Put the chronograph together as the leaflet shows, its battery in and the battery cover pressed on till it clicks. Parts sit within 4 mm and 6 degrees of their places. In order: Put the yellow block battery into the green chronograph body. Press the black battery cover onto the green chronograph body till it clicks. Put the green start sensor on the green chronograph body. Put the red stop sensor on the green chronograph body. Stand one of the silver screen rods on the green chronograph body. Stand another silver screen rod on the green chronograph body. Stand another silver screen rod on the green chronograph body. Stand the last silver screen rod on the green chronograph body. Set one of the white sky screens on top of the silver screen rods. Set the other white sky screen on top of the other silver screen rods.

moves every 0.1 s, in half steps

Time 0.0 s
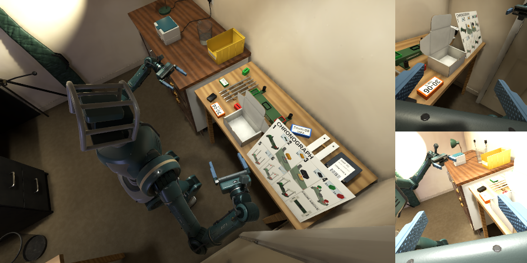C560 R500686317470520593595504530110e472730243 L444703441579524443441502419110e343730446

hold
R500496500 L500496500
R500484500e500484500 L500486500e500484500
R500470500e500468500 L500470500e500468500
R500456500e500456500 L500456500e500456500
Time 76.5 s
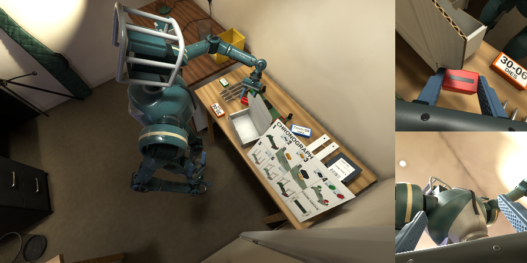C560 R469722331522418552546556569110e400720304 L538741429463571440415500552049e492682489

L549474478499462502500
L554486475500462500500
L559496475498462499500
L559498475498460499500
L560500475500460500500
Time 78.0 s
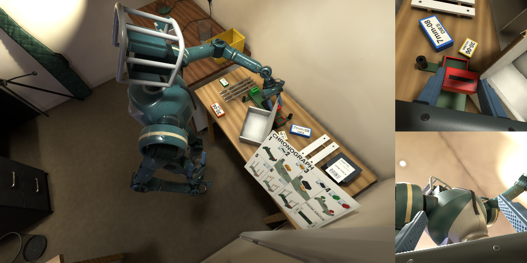C560 R469722331522418552546556569110e400720304 L581742411531570436410500455049e500683480

L507502498
hold
hold
L511510478511500499500
L522520459520500498500e540478454
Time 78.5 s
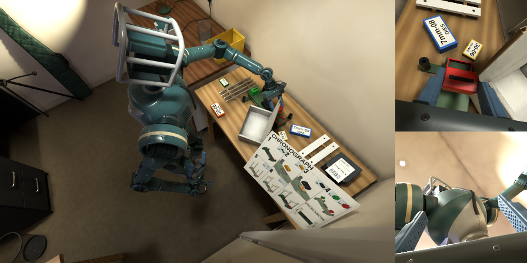C560 R469722332522418552546556569110e400720304 L583744409533573440411502454049e501683478

L527522443523500499500e547474439
L527524450523498499500e542486436
L517526468517500499500e523498453
L508526488
L502516501
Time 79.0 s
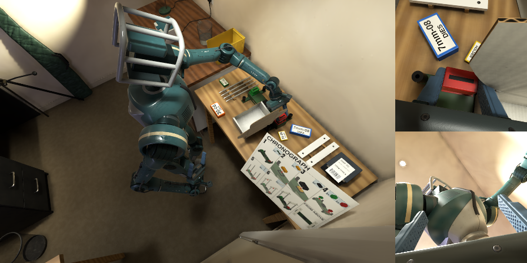C560 R469722331522418552546556569110e400720304 L588750400533580451411509455049e510680465

hold
hold
hold
L501498498
L503498499500498500500
L503504499
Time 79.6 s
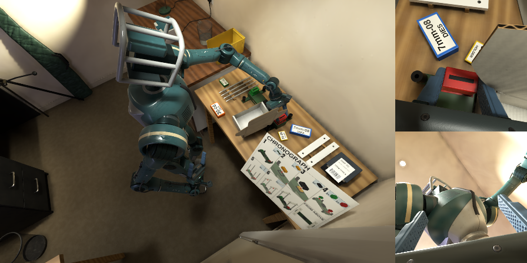C560 R469722332522418552546556569110e400720304 L588750400534580451412509454049e510681465

L501510498
L497510495
L496504492498500499500
L497500495490500499500
L501502498481500500500
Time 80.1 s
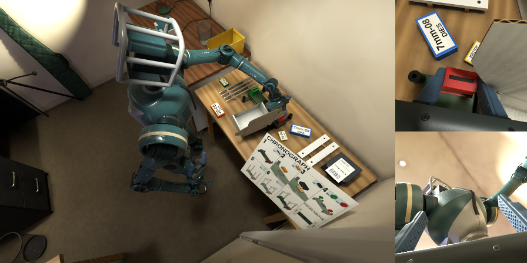C560 R469722332522418552546556569110e400720304 L588752400534579449412509454049e509682465

L500504500476500503500
L499506502477500501500
L500506500483500501500
L500506500
hold
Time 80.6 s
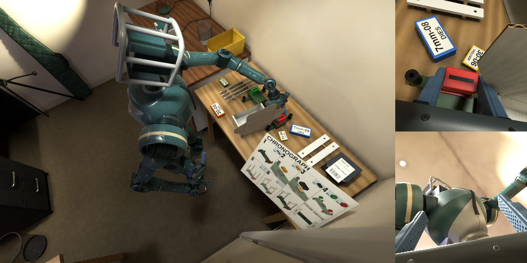C560 R469722332522418552546556569110e400720304 L588753401533571438412500453049e506689466

hold
L501512498
L500518500
L500522500
L500524500
L500528500
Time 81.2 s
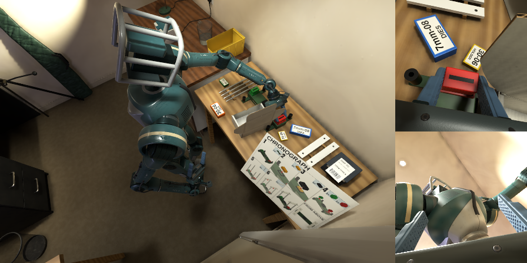C560 R469722331522417552546556569110e400720304 L588754401534570437412500453049e506690465

L500530500
L500526500
L500524500
L500516500
L500508500
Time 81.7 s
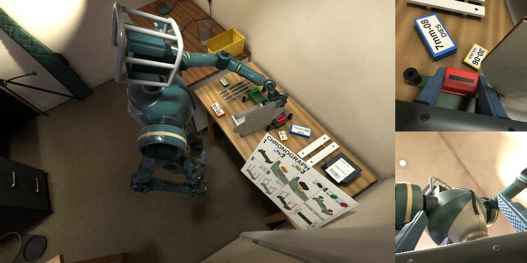C560 R469722331522417552546556569110e400720304 L588755401534570437412501453049e505691464

L500504500
L500500500
hold
hold
L500500500500500500517
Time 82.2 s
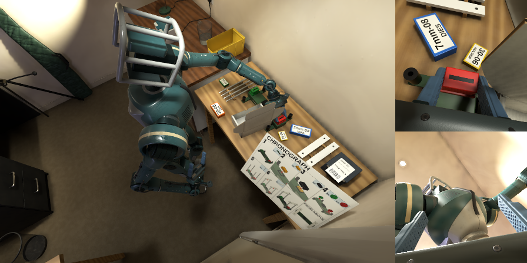C560 R469722331522418552546556569110e400720304 L588755401533571438412500453049e506690465

hold
hold
hold
hold
hold
L496492505
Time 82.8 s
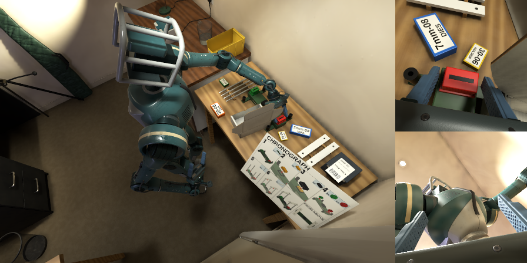C560 R469722331522418552546556569110e400720304 L588755401533571437412500453066e506690465

L494484513
L491476522
L488472530
L485464533
L482460536
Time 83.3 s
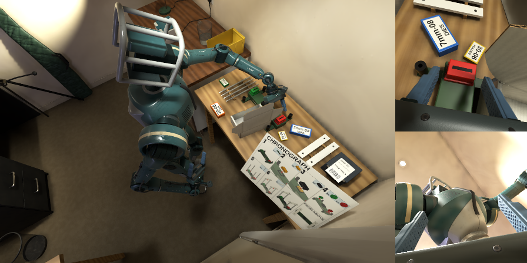C560 R469722331522418552546556569110e400720304 L585747408534571438412500453066e503686473

L478454541
L472452548500502500500
L458462547503504499500
L442476542503508499500
L432496535505510497500
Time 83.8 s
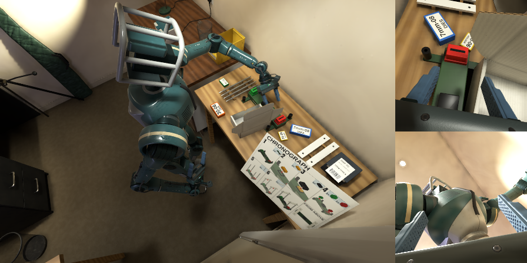C560 R469722331522418552546556569110e400720304 L574738419532571438410502456066e494680487

L430510528505512497500
L436516522503510497500
L451512516503508499500
L472508508
hold
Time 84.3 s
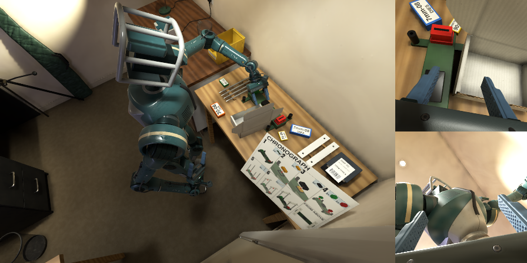C560 R469722332522418552546556569110e400720304 L561741423529573438408505462066e485679496

L500502500500502500500
Le504494499
hold
hold
L501504496508500502460
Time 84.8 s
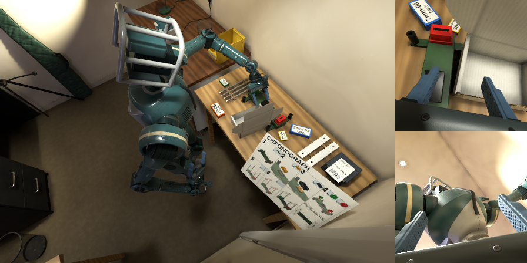C560 R469722331522418552546556569110e400720304 L562741423529573438407505463066e485678496

L501508492517498505500
L502512486524500510500
L502514486528500511500
L505518485530498512500
L504520487530498512500
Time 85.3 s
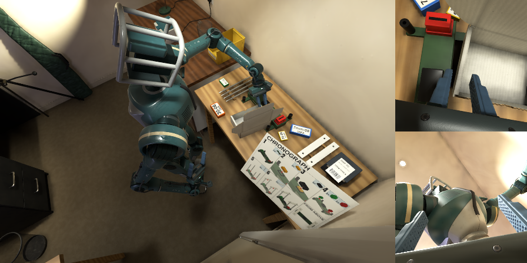C560 R469722332522418552546556569110e400720304 L562745420522587457407505463026e494674490

L504524487524500510500
L504528489517500507500
L504532493
L504530493
L502528494
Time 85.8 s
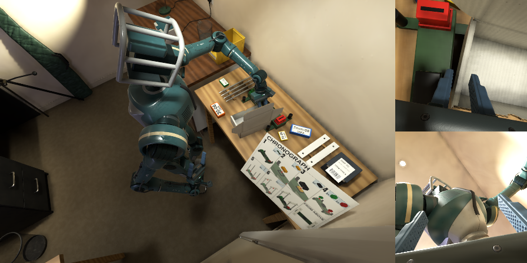C560 R469722332522418552546556569110e400720304 L564752418518592466407505464026e500675483

L501520496
L501510498
L501504498
hold
hold
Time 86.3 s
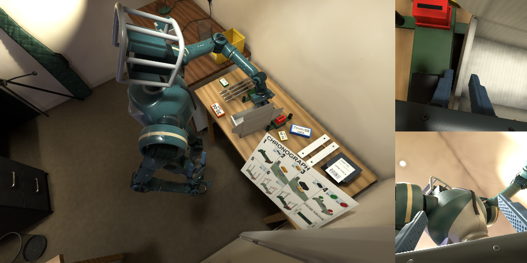C560 R469722331522418552546556569110e400720304 L564754417518592466407505464026e501676482

L500500500500500500497
hold
L500500500502500501497
hold
L500500500500500500497
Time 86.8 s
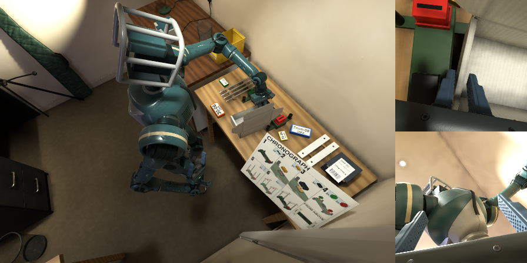C560 R469722331522418552546556569110e400720304 L564754417518592466407505464020e501676481

hold
L500500500500500500497
hold
L500500500500500500497
hold
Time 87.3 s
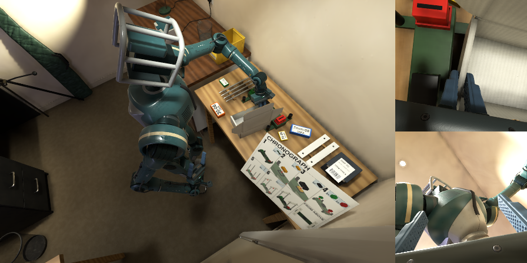C560 R469722331522418552546556569110e400720304 L564754417518592466407505464011e501676481

L500500500500500500497
hold
hold
hold
L490500499500496500500
L480502498500490500500
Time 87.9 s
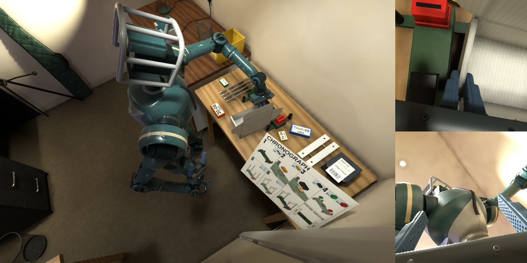C560 R469722331522418552546556569110e400720304 L562754417519592467408505462009e501676482

L466502500500484500500
L460504502500480500500
L454506506499472502500
L453506510499466502500
L454504513499462502500
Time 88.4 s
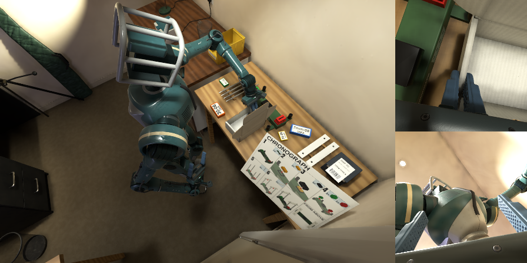C560 R469722331522418552546556569110e400720304 L551755418526592471419505441009e495675488

L456506513499462502500e479502519
L459506510499462504500e482502515
L460504508499462502500
L462502507499460502500
L462502507499460502500
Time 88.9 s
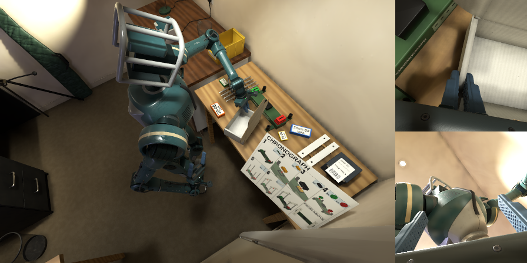C560 R469722331522418552546556569110e400720304 L541756421533592481444502417009e490677492

L465502505499462502500
L463502503500462500500
L464502501500462500500
L465502499500462500500
L465502497499460502500
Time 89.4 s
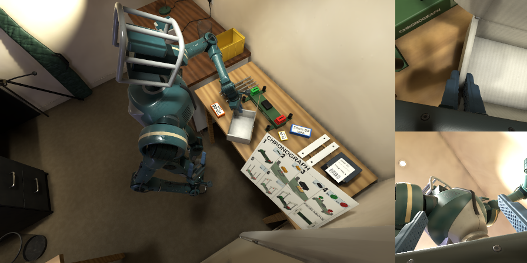C560 R469722332522418552546556569110e400720304 L531756421538592492476502403009e487682493

L464502493499460502500e509518484
L463502490499462502500
L464504488499462502500
L464504487499462502500
L465504485499462502500
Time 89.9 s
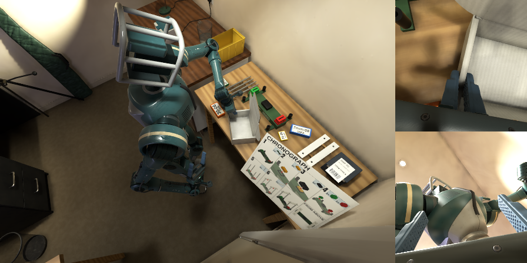C560 R469722332522418552546556569110e400720304 L522756418538592505510501401009e489688489

L468504481499462502500
L469506479499462502500
L469506478499462502500
L471506478499462502500
L475506479500466500500e512528464
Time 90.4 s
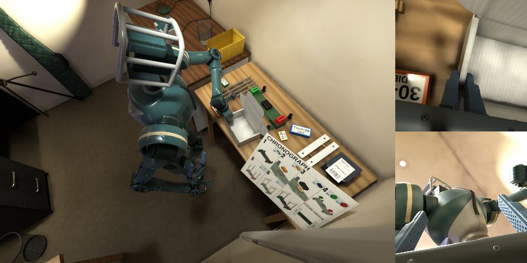C560 R469722332522418552546556569110e400720304 L515757413534593517543501410009e492697479

L480506483498474499500e514512471
Le509504484
L497506497499496502500
hold
hold
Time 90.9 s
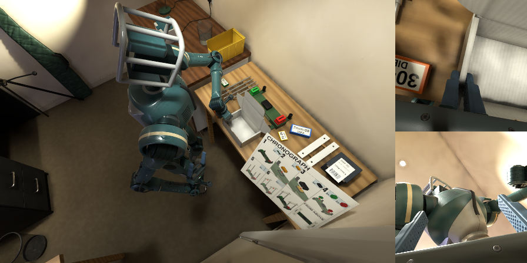C560 R469722332522417552546556569110e400720304 L513757411533592520551500414009e494699475

L500506500499500502517
hold
hold
hold
hold
hold
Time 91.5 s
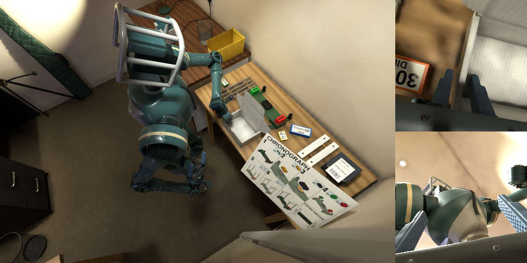C560 R469722331522418552546556569110e400720304 L513757411532593519551500414026e494699475

R511506497492504499494 L494484498e513484498
R523510493482510496500 L488466492e527468494
R535516488472514495500 L482442484498502499500e542448486
R542520486468516494500 L480428477496506501500e549434484
R545522485464516493500 L488432467487514502500e535442495
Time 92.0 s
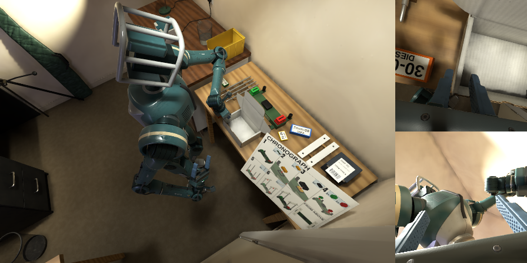C560 R476725330525427564553565554104e402721302 L509747408533593517549499413026e501689473

R545520485464516493500 L497446457480522504500
R543518484464518493500 L503456457475528505500
R542518482465518491500 L505458458473530504500
R542520482465516491500 L504458461474530502500
R542520482463514490500 L503456463475530500500e481490532
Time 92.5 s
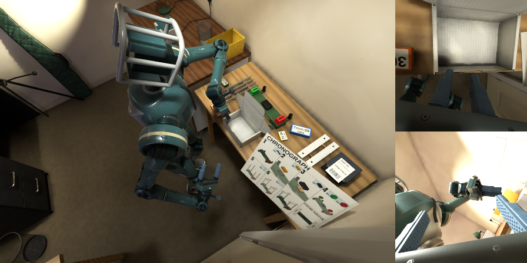C560 R487730325531448580564573523104e407722297 L510734398530595490528481406026e502682478

R540520481463514490500 L503456470475530498500e478488537
R540518481464514488500 L504456476475530498500e475482538
R540518479466514489500 L502456480474530496500e471476543
R540518479466514489500 L503456484474530496500
R540520479463512490500 L504456489474530496500
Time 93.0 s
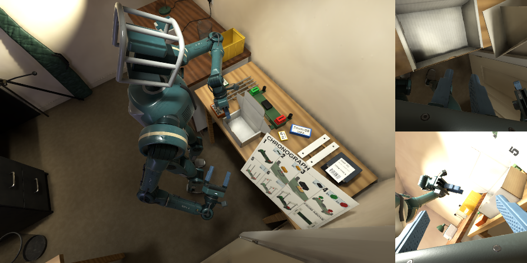C560 R497735320538472588572569491104e410722292 L510722391526588461501459409026e495677488

R538518479463512490500 L502456492475528494500
R538518479463512490500 L503456497473526491500
R539518477463512490500 L504456501473526491500
R541520477463510490500 L506456506472526489500
R541520477461508490500 L510454509471522486500
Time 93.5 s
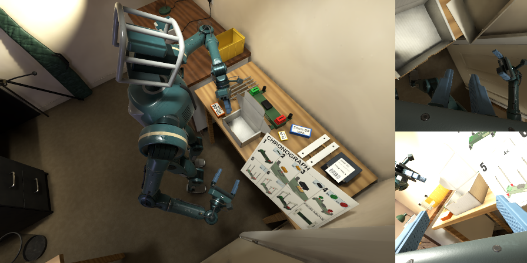C560 R508740315546499589575554462104e414722287 L511711391519574436477440424026e483672499

R540518475463508492500 L515454513469518486500
R540518475463508492500 L519452519469516484500
R541518475463508492500 L526450523469510479500
R541518475460508494500 L531448527467506477500
R540518475459508495500 L536448531469500478500
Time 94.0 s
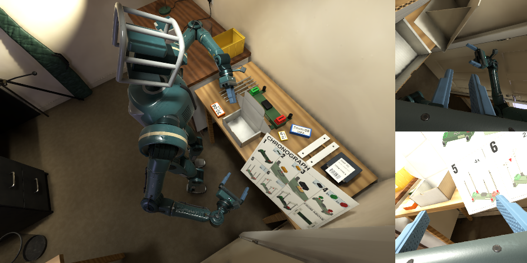C560 R518745308552526581575532442104e418720281 L517698396520550416458427446026e468670507

R540518475461506496500 L542448534470496476500
R542520474461506496500 L546452540472492474500
R544518474461504498500e526494477 L553454544475486473500
R542518474460504500500 L556458547477482474500
R544518474460504502500 L557462552481478473500
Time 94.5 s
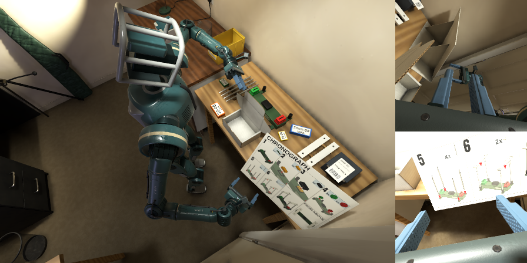C560 R530750302556551565572507431104e424718274 L530685407537523410446427459026e457669510

R544520474461502504500 L556468556485474474500
R546520475461502504500 L557472558487472475500
R546520475462502507500 L556478560488470477500
R546520475461500511500 L555482564492468479500
R548522473462500513500 L554490568495466482500
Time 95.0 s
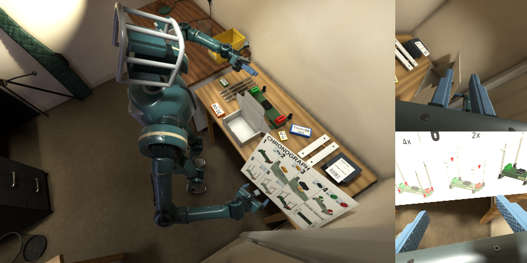C560 R542755296553573542572487432104e438715267 L544679422562503421442434452026e450673510

R548522475463500516500 L551496571497466482500
R542518480470500514500 L548502574500464485500
R533512483475500511500 L545508575502462488500
R518506491486500506500 L541514576505462491500
R507502498495500503500 L534522576506462494500
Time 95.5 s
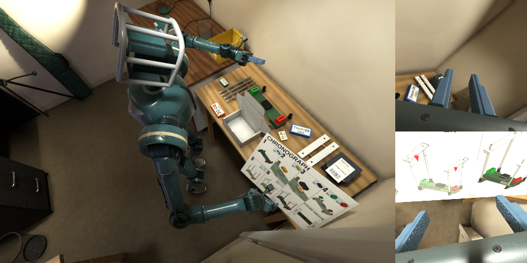C560 R551759291545587523574479436104e453714266 L557680442583495445453442434026e445685508

L528528576508462496500
L524534575509462499500
L519540573511462504500e483530486
L514546574513464506500e483528486
L507554571513466511500
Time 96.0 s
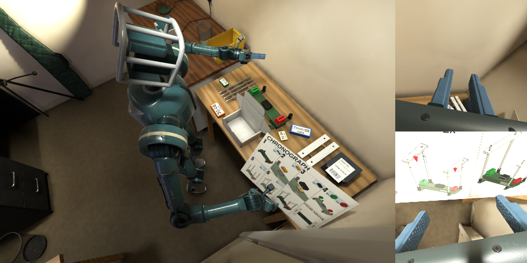C560 R551760291544587523574479436104e453714266 L563689461597499475478449417026e440693504

L501558568513466512500
L493562563514466515500
L487566559515468518500
L480572555514470521500
L475574551514472523500
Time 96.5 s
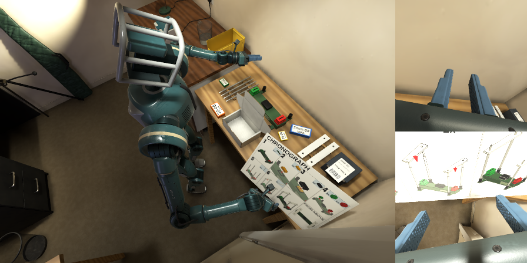C560 R551760291544587523574479436104e453714266 L560706478599514505511460409026e437694503

L469578545515476526500
L464578539514478528500e493494502
L458580533511478531500
L452582527511480533500
L446582518510484535500
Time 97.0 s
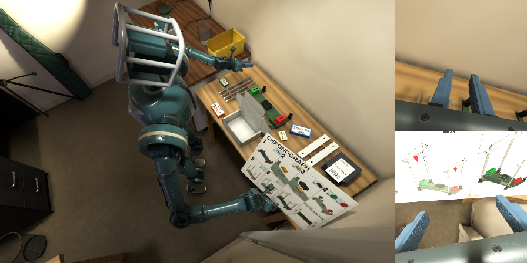C560 R551760291544587523574479436104e453714266 L550727488589537527537477410026e435692504

L442582511507488536500
L439578501507490538500
L438576497505490537500
L445564495505492531500
L456550494503496524500
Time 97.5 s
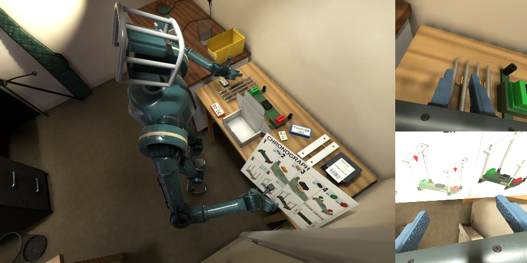C560 R551760291544587523574479436104e453714266 L535746488570560538550496413026e435691505

L476526496501498515500
L492510499
hold
hold
R510500509
